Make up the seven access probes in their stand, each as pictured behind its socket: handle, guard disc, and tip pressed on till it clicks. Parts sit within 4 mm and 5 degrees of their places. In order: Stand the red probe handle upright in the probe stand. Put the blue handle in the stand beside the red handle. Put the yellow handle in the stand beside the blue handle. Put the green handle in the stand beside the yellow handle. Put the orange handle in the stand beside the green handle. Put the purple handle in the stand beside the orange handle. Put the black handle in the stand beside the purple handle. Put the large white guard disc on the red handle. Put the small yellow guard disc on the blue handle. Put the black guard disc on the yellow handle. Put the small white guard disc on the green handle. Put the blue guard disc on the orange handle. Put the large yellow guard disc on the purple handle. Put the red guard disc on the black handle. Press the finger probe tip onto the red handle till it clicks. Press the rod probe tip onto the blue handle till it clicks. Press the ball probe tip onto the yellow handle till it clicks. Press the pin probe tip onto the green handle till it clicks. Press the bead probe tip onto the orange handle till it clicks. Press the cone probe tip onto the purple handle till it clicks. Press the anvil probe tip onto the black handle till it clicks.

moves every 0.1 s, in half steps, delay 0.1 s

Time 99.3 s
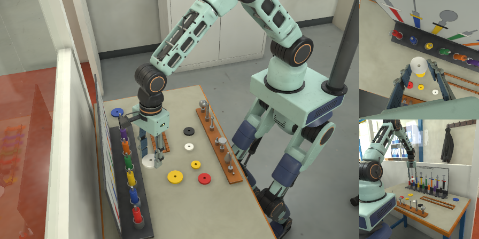C542 R469690420490599491425499566051e538578471

R472508398
R473510408
R477510419
R480512437
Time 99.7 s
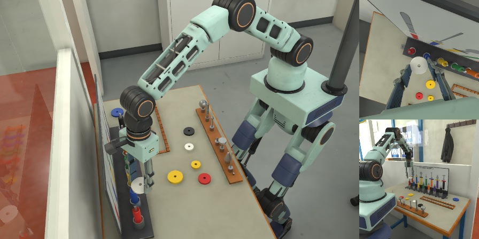C542 R463691398491599491425499566051e532592458

R486514456
R493514477
R498514494
R500510500
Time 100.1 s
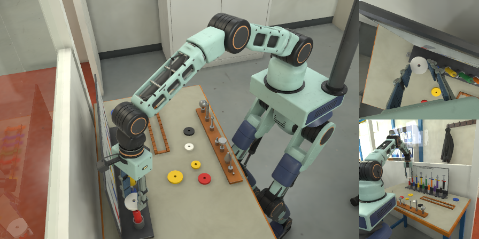C542 R460694388490599491425499566051e529602452

hold
hold
hold
hold
R500504500
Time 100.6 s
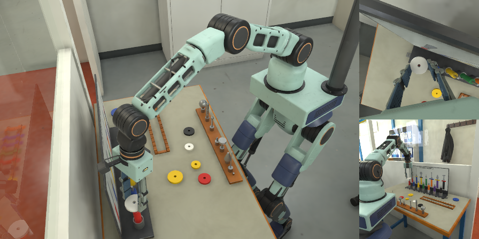C542 R460696388490599490425499566051e529602452

R501508497498500501500
R501512497
R502516499
R501524502
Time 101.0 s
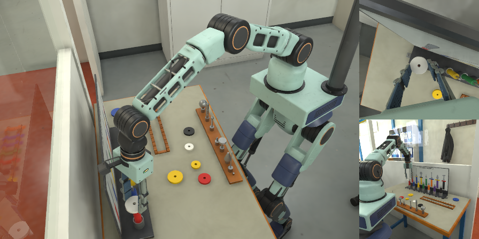C542 R460697388489599489425499566051e529602452

R500526500
R500520500
R500512500
R500506500
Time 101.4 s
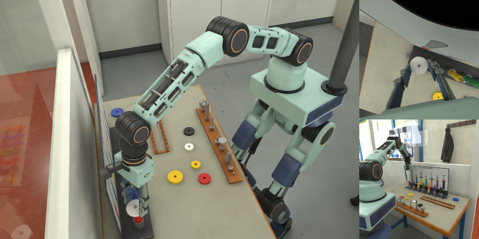C542 R460702388490599489425499566051e529604451

hold
hold
R500500500500500500511
hold
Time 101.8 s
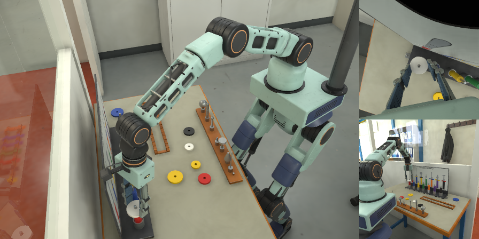C542 R460703388490599489425499566051e528604451

hold
hold
R500498500
R503490503
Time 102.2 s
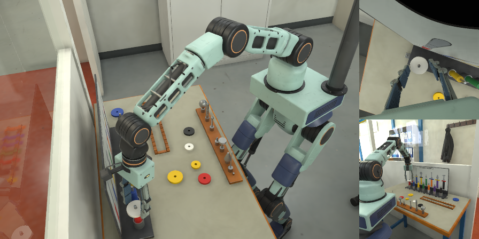C542 R460703388490599489425499566063e528604451

R507480510
R522474529
R538476549
R553484569
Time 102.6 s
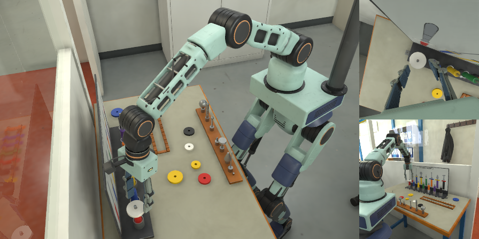C542 R462699391489599489425499566062e530599454

R559496582502498499500
R564508589
R563516587501498497500
R564522584
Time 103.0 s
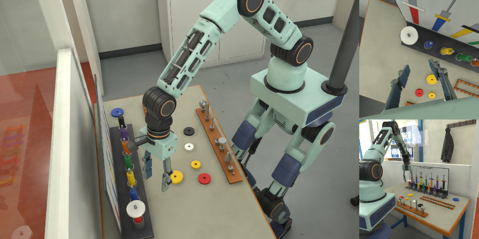C542 R475698407489599489425499566062e538582464

R563526587
R562528583
R560532584
R562538583
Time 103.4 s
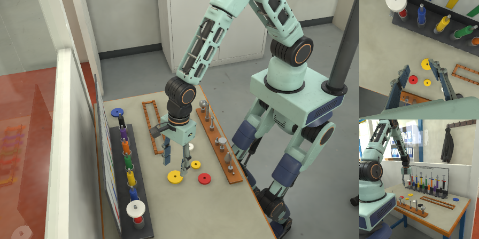C542 R490704428489599489424499565062e544572473

R559542580
R551542570
R544544559
R531544545502502499500
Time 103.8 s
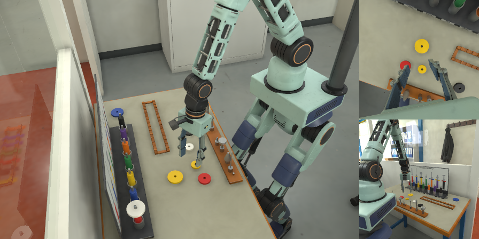C542 R503713444490599489424499565062e546569479

R520542529
R511534515
R504522505
R500510500
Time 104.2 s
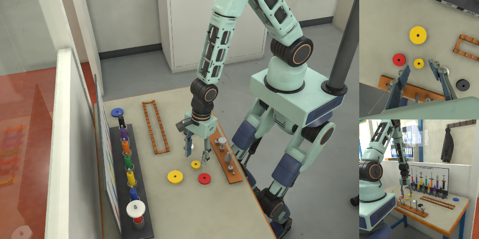C542 R507721449490599490425499566062e543572478

hold
R500500500
hold
R500502500500502500484
R499510498
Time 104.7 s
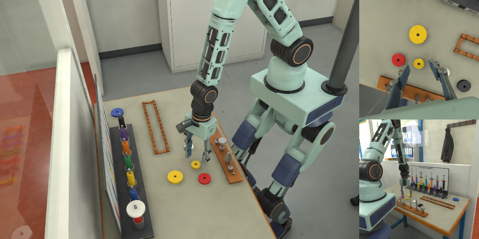C542 R507722449490599490425499566063e542573477

R501520497
R501522497
R499516498
R500510500
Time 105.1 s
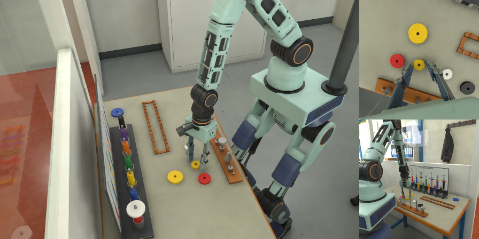C542 R507726449490599490425499566047e540575475

hold
hold
hold
R500498500500500500483
hold
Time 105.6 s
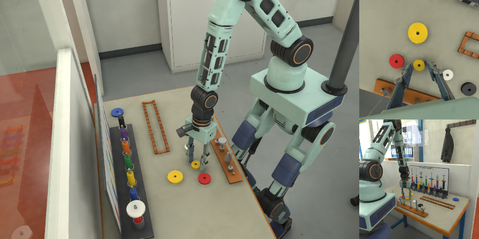C542 R507727449490599490425499566047e539576475

R500500500
hold
hold
hold
R500502500500500500494
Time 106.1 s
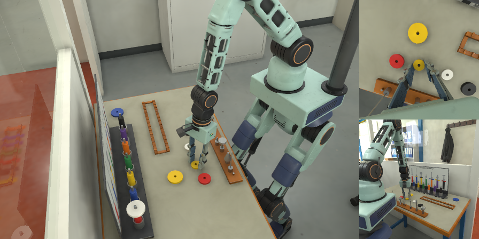C542 R507727449490599490425499566034e539576475

hold
hold
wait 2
R497488499
R494474495
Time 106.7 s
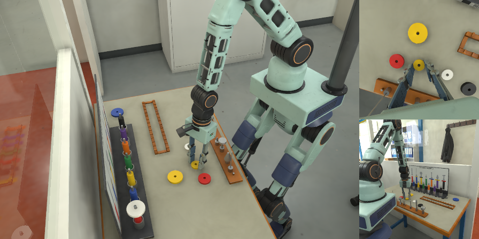C542 R507727449490599490425499566034e539576475

R482454483
R468440470
R453436456
R439442448
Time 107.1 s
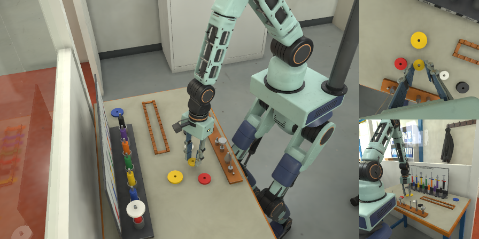C542 R503718446490599490425499567034e544571477

R433448441
R431454440
R430458438
R430462438
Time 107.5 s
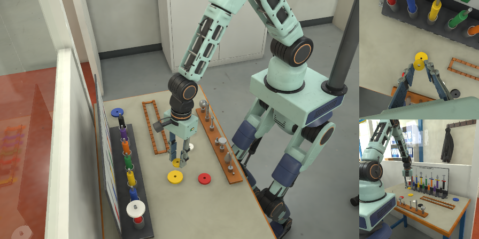C542 R489705434490599490425499566034e544572476

R428462437
R425466436
R428472437
R430474438
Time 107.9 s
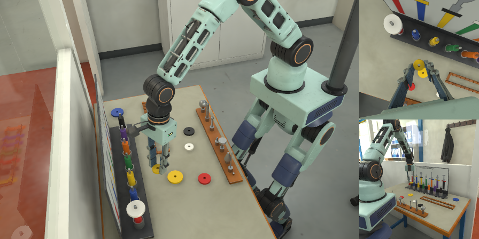C542 R475698422490599490425499567034e538579470

R439480446
R448486454
R459496465
R471506476
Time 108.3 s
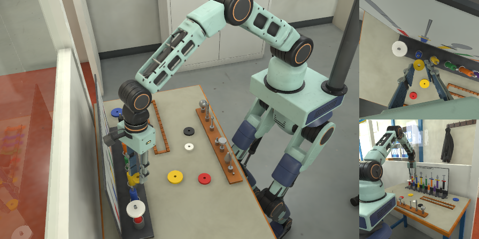C542 R460693408490599491425499566034e531589464

R485512486
R494512495
R500508500
hold
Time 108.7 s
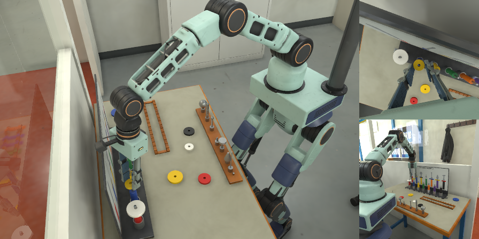C542 R456694405490599490425499566034e528594461

hold
hold
R501504502
R503508501499500503500
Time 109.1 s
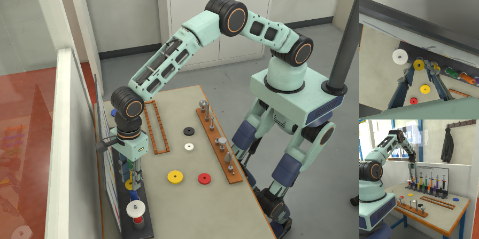C542 R456695405490599490425499567034e528594461

R503514501
R501518502
R500522500
R500526500
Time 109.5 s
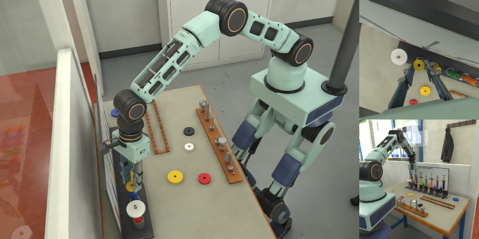C542 R456699405489599489425498567034e528594462

R500520500
R500512500
R500504500
hold
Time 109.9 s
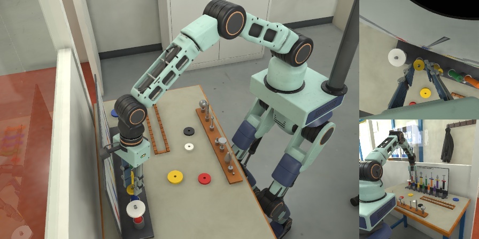C542 R456702405489599489425498567034e527596461

hold
R500500500500500500523
hold
hold
hold
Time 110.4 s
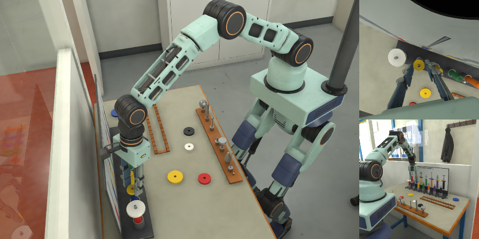C542 R456702405489599489425498567040e527596461

hold
hold
R503496501
R504486505
R512476519
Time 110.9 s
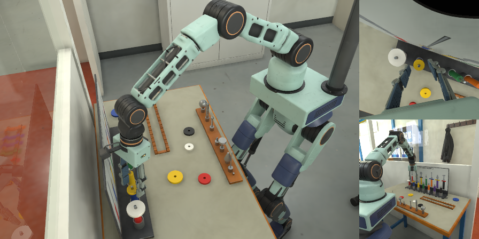C542 R456702405489599489425498566057e527595461

R526472542
R538476566500498500500
R543484583502496499500
R547492594501494497500
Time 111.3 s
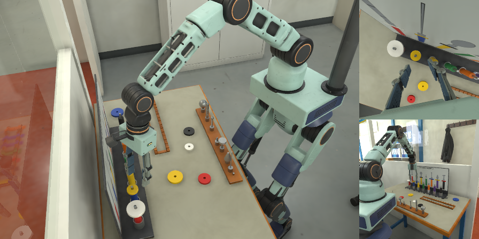C542 R461697414488599489425498566057e532586467

R549498596501494497500
R550504598501494497500
R547508596501494497500
R545512597
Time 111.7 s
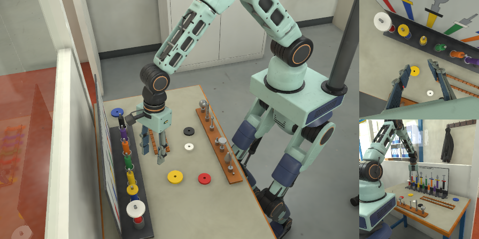C542 R472696435489599489422498563057e539574479

R545514597501498497500
R547518594
R544520593
R545524595
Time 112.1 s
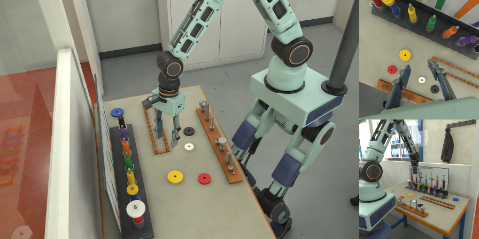C542 R482699456490599489421499561057e545567490

R545528595502502499500
R544532593502504499500
R543536589
R539542584499504498500
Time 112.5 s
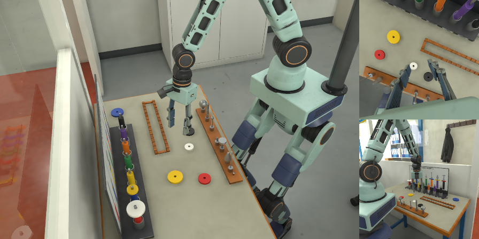C542 R492705476490599490422498562057e548565499

R534548575499506498500
R526550557502506499500
R515548535502506499500
R508542518
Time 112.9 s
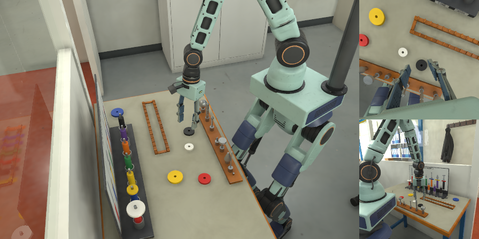C542 R500716492490599490424499565057e544567508

R504528507
R502514499
R499506498
hold
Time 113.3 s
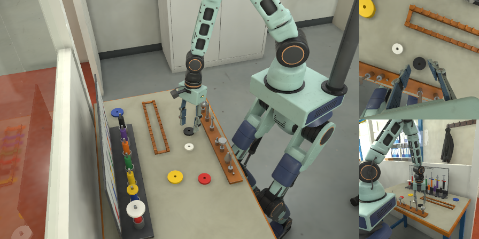C542 R501722494490599490425499566057e538571509

hold
hold
R499510503
R499522503500502500500
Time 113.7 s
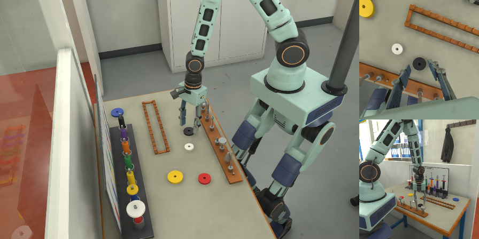C542 R501723494490599490425499566057e538571509

R500524500
R500518500
R500510500
hold
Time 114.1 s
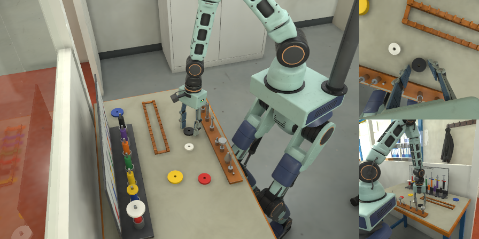C542 R501727494490599490426499567057e534574509

hold
hold
R500500500501500502483
hold
hold
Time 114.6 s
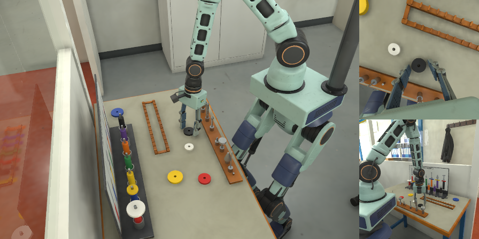C542 R501727494489599490426499567057e534574509

hold
hold
hold
R500500500499500498494
